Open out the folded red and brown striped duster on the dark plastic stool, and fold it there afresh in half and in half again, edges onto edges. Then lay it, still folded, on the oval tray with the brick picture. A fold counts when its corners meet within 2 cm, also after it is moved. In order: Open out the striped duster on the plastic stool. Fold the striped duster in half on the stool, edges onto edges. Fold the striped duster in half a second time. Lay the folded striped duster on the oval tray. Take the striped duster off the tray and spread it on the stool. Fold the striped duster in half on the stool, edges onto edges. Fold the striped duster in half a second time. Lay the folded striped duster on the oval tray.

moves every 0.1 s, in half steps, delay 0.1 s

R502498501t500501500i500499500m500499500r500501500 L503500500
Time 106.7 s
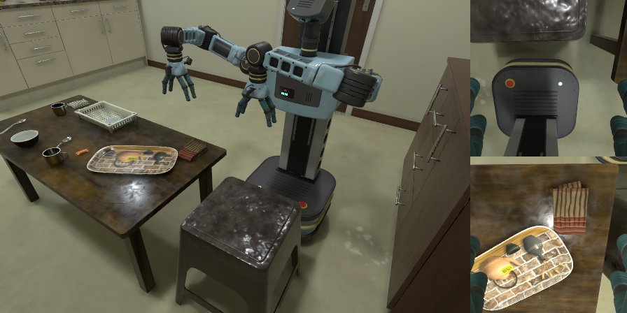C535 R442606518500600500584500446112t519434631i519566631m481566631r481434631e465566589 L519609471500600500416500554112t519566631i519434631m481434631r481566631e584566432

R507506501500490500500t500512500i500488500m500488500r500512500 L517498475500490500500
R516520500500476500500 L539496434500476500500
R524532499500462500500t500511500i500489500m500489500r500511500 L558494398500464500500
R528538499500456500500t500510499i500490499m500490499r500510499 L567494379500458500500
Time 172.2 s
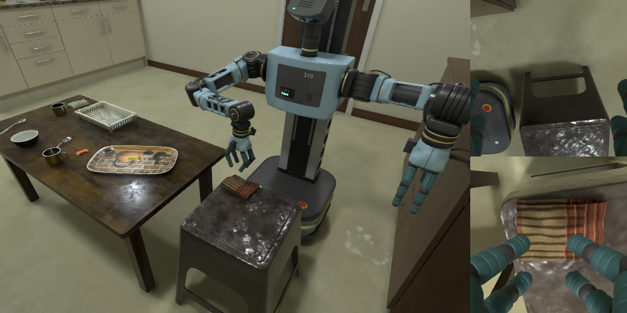C535 R505654459499600500576500435031t519477631i519524631m481523631r481477631e462607522 L606606371500600500439500421112t519566631i519434631m481434631r481566631e652574428

hold
R499498502500500500500
hold
R500502503500486503500
R504508508499462507500
R506514512499442512500
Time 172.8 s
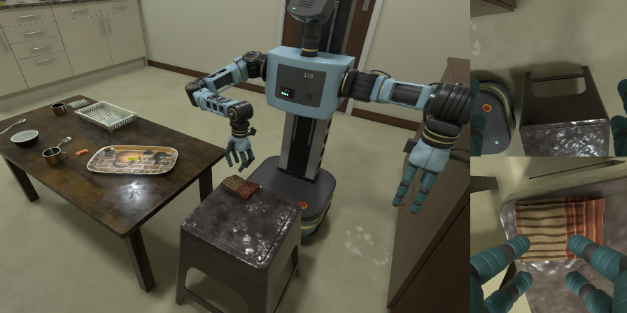C535 R505654459499600500578501437031t519477631i519524631m481523631r481477631e462606522 L606606371500600500439500421112t519566631i519434631m481434631r481566631e652574428

R508516516500430513500
R508516516500426513500
R508516516500424513500
R506516515499426514500e494488501
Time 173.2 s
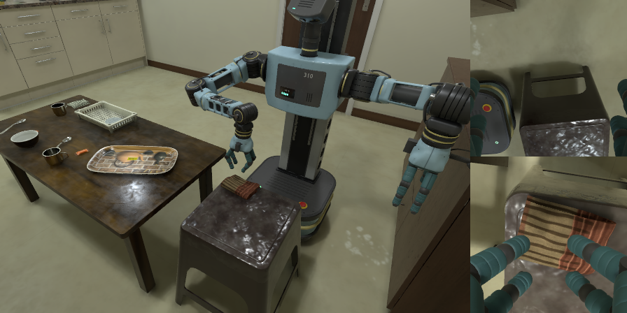C535 R506657461492600498596508473031t519477631i519524631m481523631r481477631e462606522 L606606371500600500439500421112t519566631i519434631m481434631r481566631e652574428

R506514515499426514500
R506514515499426514500
R508516516500426513500
R508516516500426513500
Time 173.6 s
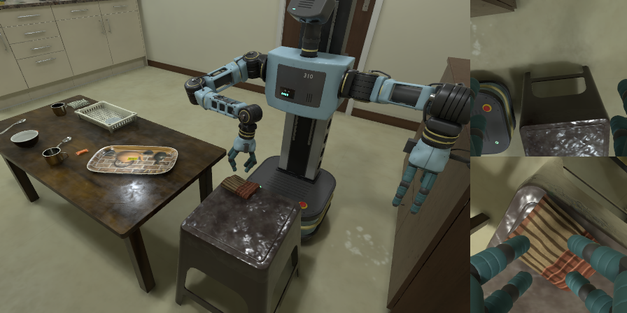C535 R507660463485599492597516517031t519477631i519524631m481523631r481477631e461604522 L606606371500600500439500421112t519566631i519434631m481434631r481566631e652574428

R508516516500426513500
R505516517499426514500
R505516517499426514500
R504512514499440512500
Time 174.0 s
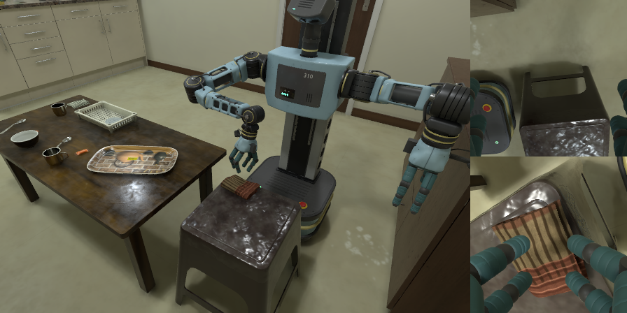C535 R508663466482597483575524561031t519477631i519524631m481523631r481477631e459603524 L606606371500600500439500421112t519566631i519434631m481434631r481566631e652574428

R504506508499464507500
R502502504
R500500503500496500500
hold
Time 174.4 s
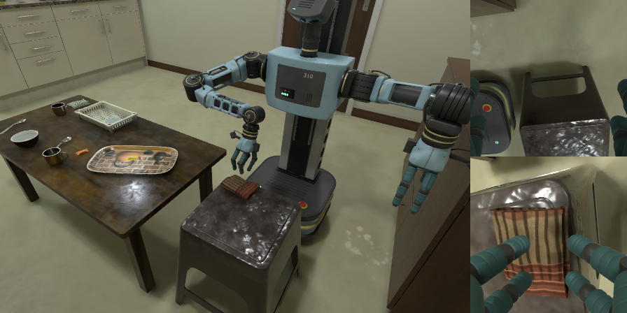C535 R508664467482596480564527572031t519477631i519524631m481523631r481477631e459602525 L606606371500600500439500421112t519566631i519434631m481434631r481566631e652574428

hold
hold
R511518493495502503500
R522536484491502508500
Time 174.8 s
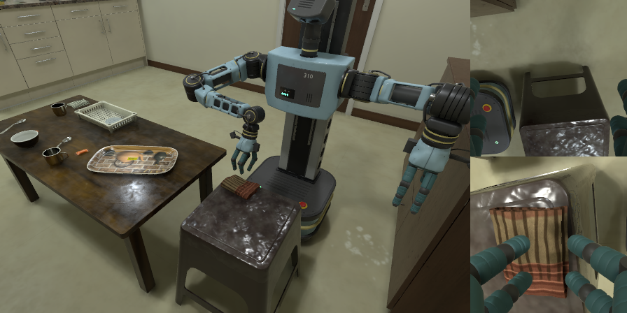C535 R509664467482596480563527572031t519477631i519524631m481523631r481477631e459603525 L606606371500600500439500421112t519566631i519434631m481434631r481566631e652574428

R530550481487500510500
R528552481487500510500
R517548488
R506540492495500503500
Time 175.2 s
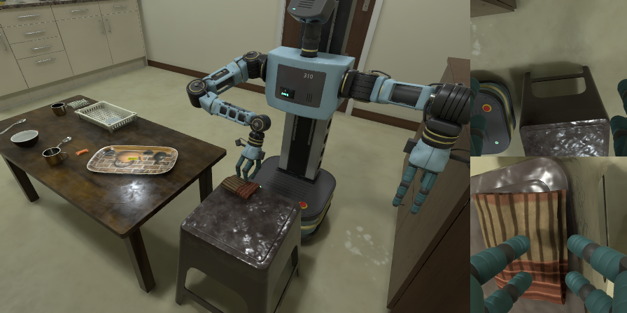C535 R513673463476594474562535570031t519477631i519524631m481523631r481477631e464608519 L606606371500600500439500421112t519566631i519434631m481434631r481566631e652574428

R501524498
hold
hold
hold
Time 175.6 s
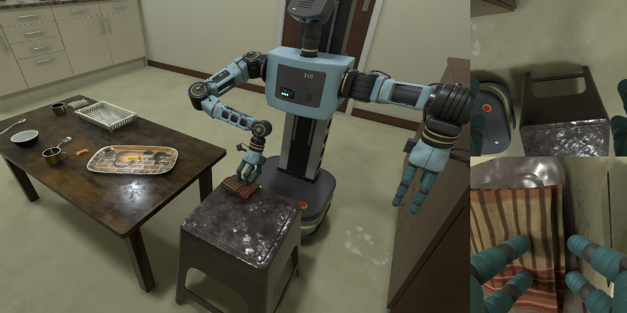C535 R513676463476593473562536570031t519477631i519524631m481523631r481477631e464610519 L606606371500600500439500421112t519566631i519434631m481434631r481566631e652574428

R499500502t500504500i500495500m500496500r500505500
hold
Rt500504500m500496500
Rt500504500i500495500m500496500r500505500
Rt500504500i500495500m500496500r500505500
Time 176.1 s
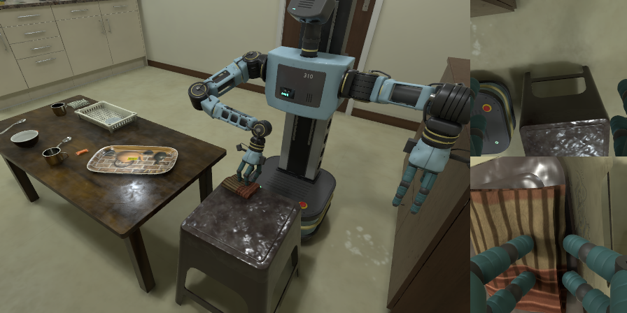C535 R513676463476593473562536570023t519481631i519519631m481520631r481481631e464610519 L606606371500600500439500421112t519566631i519434631m481434631r481566631e652574428

Rt500505500i500495500m500496500r500505500
Rt500505500i500495500m500496500r500505500
Rt500505500i500495500m500496500r500505500
Rt500505500i500495500m500496500r500506500
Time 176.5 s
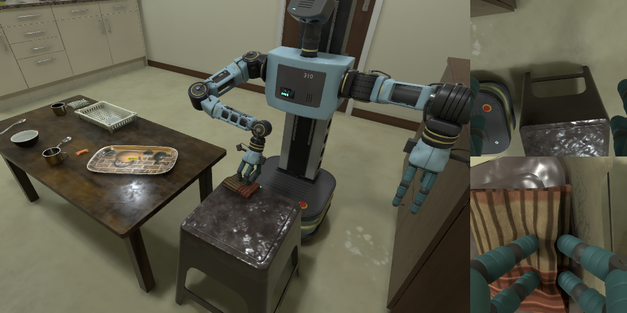C535 R513676463476593473562536570013t519485631i519514631m481515631r481485631e464610519 L606606371500600500439500421112t519566631i519434631m481434631r481566631e652574428

Rt500505500i500495500m500496500r500506500
Rt500506499i500494499m500495500r500506499
Rt500502499i500493499m500495500r500507499
Ri500497499m500494500r500508499
Rm500493499r500503499
Rm500492498
Rt500511496i500481492m500482492r500519491
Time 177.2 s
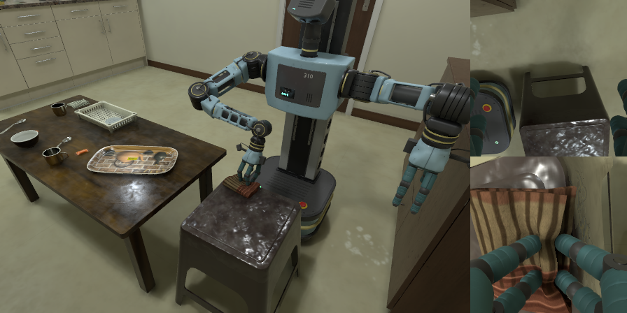C535 R513676463476593473562536570011t518487631i519513633m481512633r481487633e464610519 L606606371500600500439500421112t519566631i519434631m481434631r481566631e652574428

Rt500520489i500467481m500470481r500534480
Rt500528484i500459470m500461470r500543469
Rt500526485m500464473r500539471
Ri500463472
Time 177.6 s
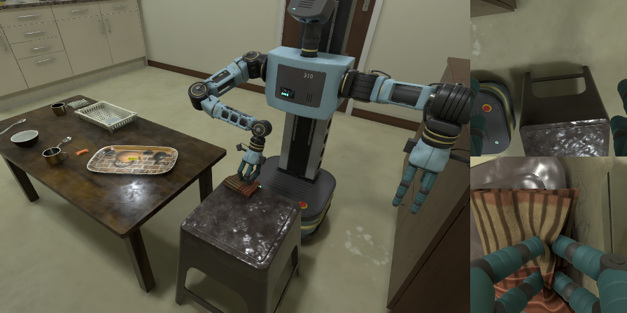C535 R513676463476593473562536570000t518491629i519508631m481508631r481491631e464609519 L606606371500600500439500421112t519566631i519434631m481434631r481566631e652574428

Rt500522487i500464473
hold
hold
R497488498
R492476494
R493476492
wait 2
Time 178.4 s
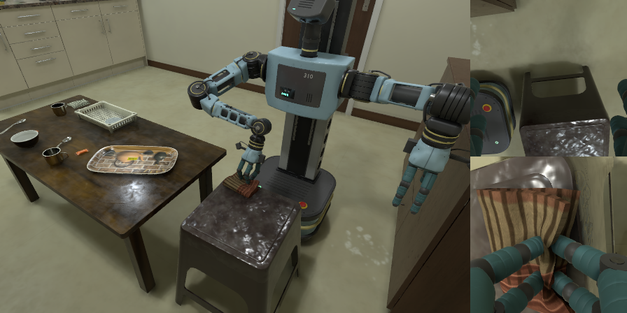C535 R512673462476593473562536570000t518492629i519508631m481508631r481491631e464608519 L606606371500600500439500421112t519566631i519434631m481434631r481566631e652574428

R499498502
hold
R499498502
R494498495
R489498489
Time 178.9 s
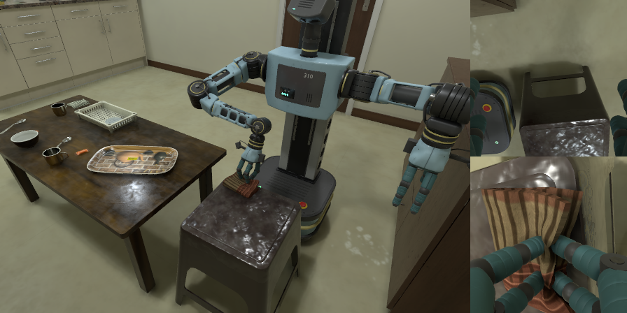C535 R512673461476593473562536570000t518492629i519508631m481508631r481491631e464608519 L606606371500600500439500421112t519566631i519434631m481434631r481566631e652574428

R484496482
R484496482
hold
hold
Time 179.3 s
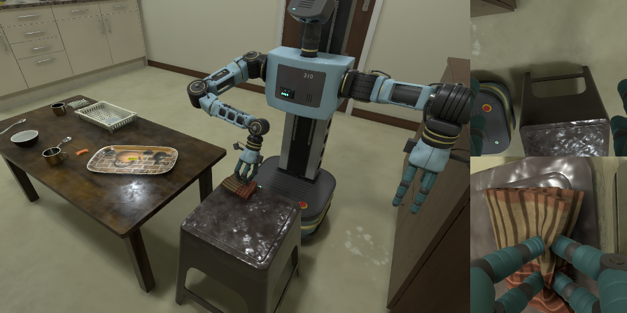C535 R510672458476593473562536570000t518492629i519508631m481508631r481491631e463607519 L606606371500600500439500421112t519566631i519434631m481434631r481566631e652574428

hold
hold
R491482493509500492500
R482464484517500485500
R474452472524500479500
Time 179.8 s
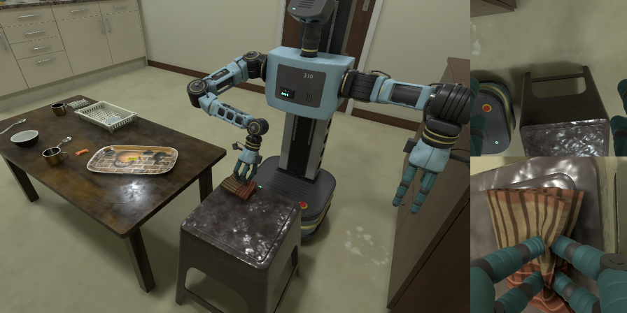C535 R508670457479595477563531571000t518492629i519508631m481508631r481491631e463605519 L606606371500600500439500421112t519566631i519434631m481434631r481566631e652574428

R472454468526500477500
R467460461524500479500
R464468459522500479500e506476479
R462480458520500480500
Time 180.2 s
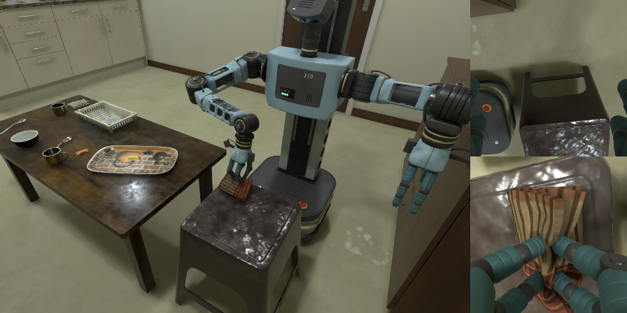C535 R503663451492599492566511575000t518492629i519508631m481508631r481491631e463601517 L606606371500600500439500421112t519566631i519434631m481434631r481566631e652574428

R461492459520500480500
R467506464518500484500
R472516471513500487500
R482516484508500493500
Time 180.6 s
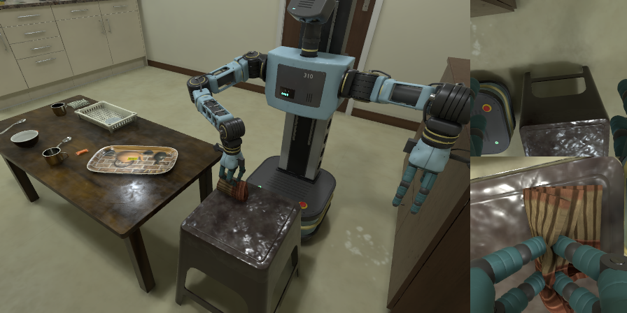C535 R498663445503600503566496575000t518492629i519509631m481508631r481491631e466601513 L606606371500600500439500421112t519566631i519434631m481434631r481566631e652574428

R491510493502500497500
hold
hold
hold
R509500512491500508500
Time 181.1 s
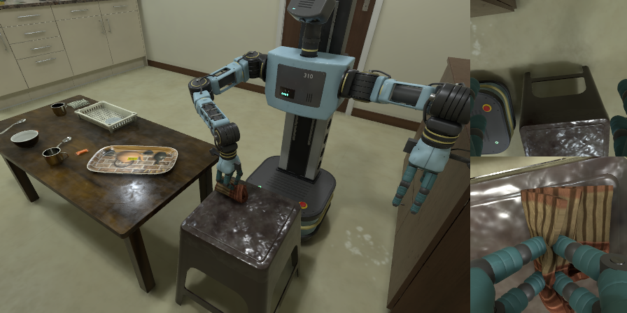C535 R496665443504600505566494575000t518492629i519509631m481508631r481492631e466601512 L606606371500600500439500421112t519566631i519434631m481434631r481566631e652574428

R518502522482500516500
R524504531474500523500
R527510534473500525500
R527516531473500525500
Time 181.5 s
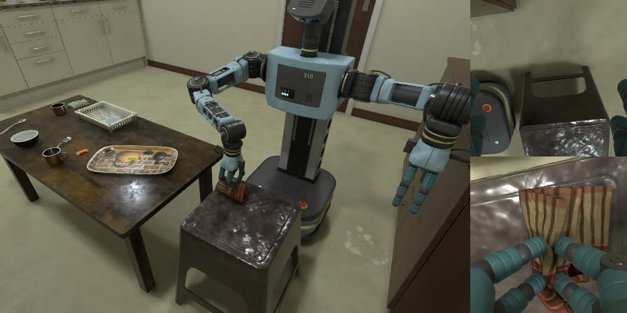C535 R499665446494600494566508575000t518492629i519508631m481508631r481491631e463601516 L606606371500600500439500421112t519566631i519434631m481434631r481566631e652574428

R525522530473500525500
R523526526473500522500
R518524522474500520500
R512518514
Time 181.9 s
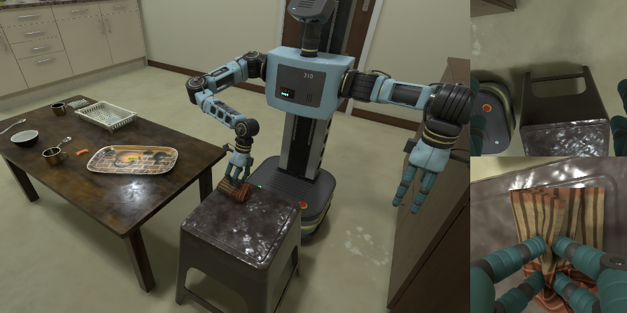C535 R503669451480596478563529572000t518492629i519508631m481507631r481491631e463603518 L606606371500600500439500421112t519566631i519434631m481434631r481566631e652574428

R505508509491500508500
hold
hold
hold
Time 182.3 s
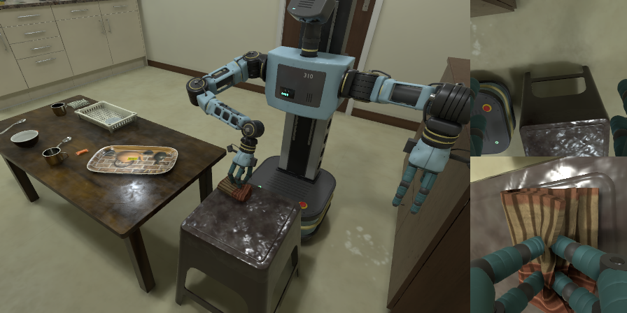C535 R504671452476593473562536570000t518492629i519508631m481507631r481491631e463604519 L606606371500600500439500421112t519566631i519434631m481434631r481566631e652574428

R500500500
R500498500
R502488504
R505476509
R512474514
R515482520
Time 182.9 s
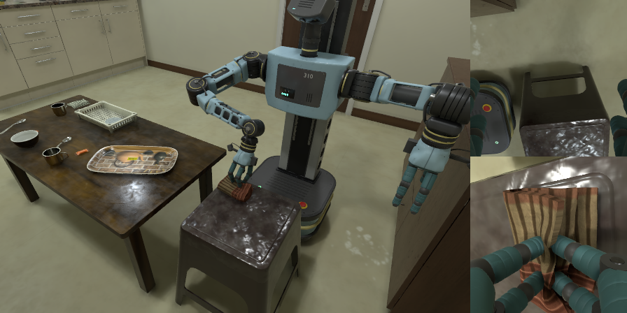C535 R504668453476593473562536570000t518492629i519508631m481507631r481491631e462603519 L606606371500600500439500421112t519566631i519434631m481434631r481566631e652574428

R513490516
hold
R502498504
hold
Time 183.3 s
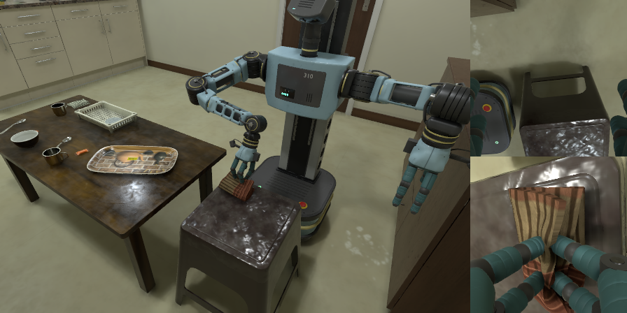C535 R506667455476593473562536570000t518492629i519508631m481507631r481491631e462603519 L606606371500600500439500421112t519566631i519434631m481434631r481566631e652574428

hold
R500512503
R502526504
R502536504
R502536504
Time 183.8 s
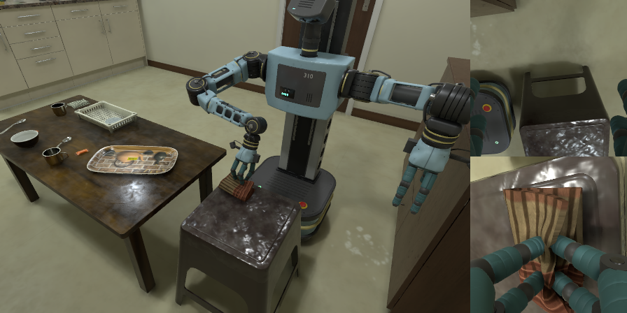C535 R507670455476593473562536570000t518492629i519508631m481507631r481491631e463605519 L606606371500600500439500421112t519566631i519434631m481434631r481566631e652574428

R500524503
hold
R500504503
hold
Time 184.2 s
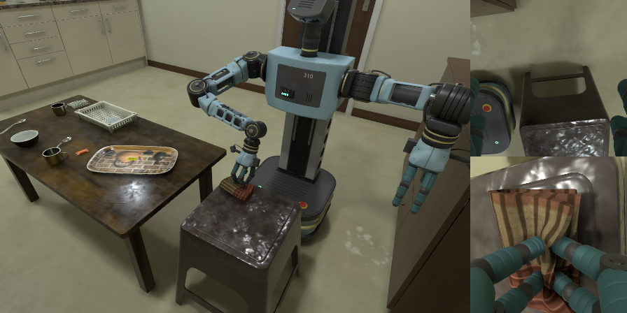C535 R507674455476593473562536570000t518492629i519508631m481507631r481491631e463606519 L606606371500600500439500421112t519566631i519434631m481434631r481566631e652574428

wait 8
Rt500521488i500465474m500466475r500537473
Rt500510494i500478486m500480486r500523485
Rt500493501i500503498m500503498r500499497
Rt500483502i500517500m500517500r500484500
Rt500481503i500520501m500519501r500481501
Rt500485502i500519501m500520501r500481501
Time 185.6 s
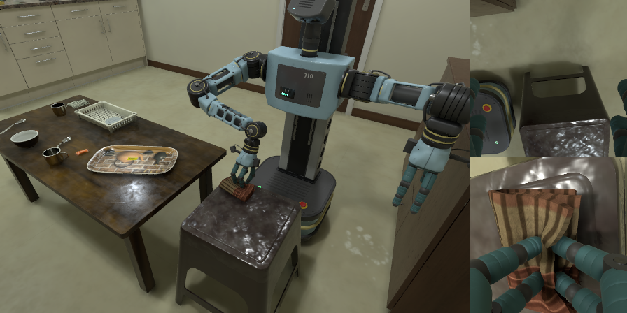C535 R507674455476593473562536570017t518482630i519515630m481515630r481485630e463606519 L606606371500600500439500421112t519566631i519434631m481434631r481566631e652574428

Rt500495500i500508500m500509500r500491500
Ri500502500m500502500r500498500
R502494504501500498500m500499500
R509478512502500497500t500505499i500493499m500493499r500508499
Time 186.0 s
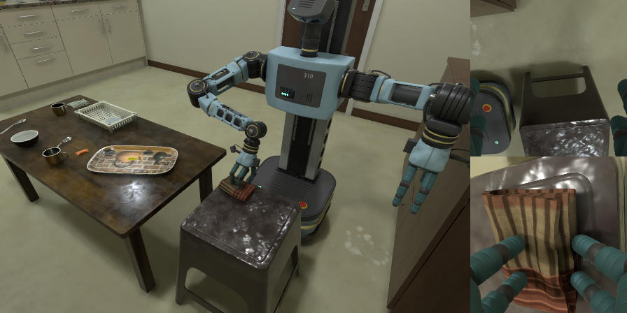C535 R507674455476593473562536570038t518473631i519527631m481527631r481473631e463606519 L606606371500600500439500421112t519566631i519434631m481434631r481566631e652574428

R512460517506502492500t500510497i500485496m500485496r500515496
R512444517513510487500t500513497i500481495m500481495r500519494
R509440515515522481500t500497501i500504501m500504501r500496501
R503454510512540481500m500510503e499486494
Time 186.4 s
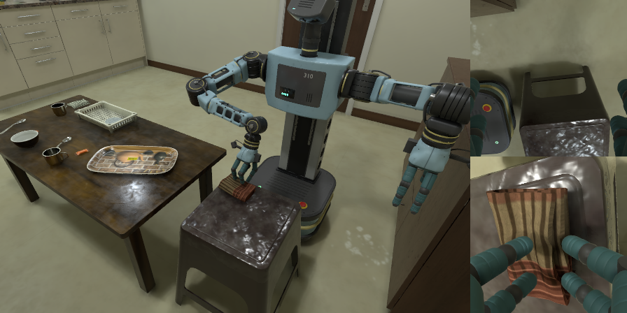C535 R509667458480595478565530569014t518483628i519513628m481514627r481487628e462603519 L606606371500600500439500421112t519566631i519434631m481434631r481566631e652574428

R501470506506556482500e502494494
R499484504504568485500
R499486504501570486500
R499488504500572487500
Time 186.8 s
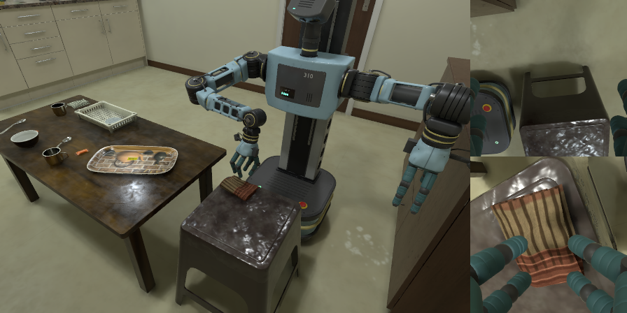C535 R509662459484598488587519545034t518475631i519525631m481525631r481475631e463603518 L606606371500600500439500421112t519566631i519434631m481434631r481566631e652574428

R496486505500570487500r500499500
R498488506501570488500
R496486505501570488500
R496486505501572488500
